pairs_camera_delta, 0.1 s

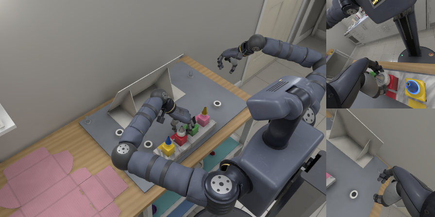R 316 -199 1363, -1 67 74, -74 -50 45, 40, tips 14 19 124, 24 74 125, 6 74 125, -10 40 66, -21 39 59. L 85 102 1253, 0 67 74, -99 -8 7, 37, tips 14 -20 124, 24 -72 126, 5 -71 125, -10 -43 56, -22 -42 51. Base. Camera 1985, 1 -67 -74

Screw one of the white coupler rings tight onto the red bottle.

R: position x=+0 y=+1 z=+0 grip=-1 thumb thumb_x=+0 thumb_y=+0 thumb_z=+0 index index_x=+0 index_y=+0 index_z=+0 middle middle_x=+0 middle_y=+0 middle_z=+0 ring ring_x=+0 ring_y=+0 ring_z=+0 little little_x=+0 little_y=+0 little_z=+0 | L: position x=+0 y=+0 z=-1 rotation rx=+0.1 ry=-14.6 rz=-16.1 grip=+7 thumb thumb_x=+1 thumb_y=+4 thumb_z=+0 index index_x=+0 index_y=-4 index_z=+0 middle middle_x=+0 middle_y=-4 middle_z=+0 ring ring_x=+0 ring_y=+0 ring_z=+0 little little_x=+0 little_y=+0 little_z=+0 | base forward=+0 left=+0 turn_left=+0.0
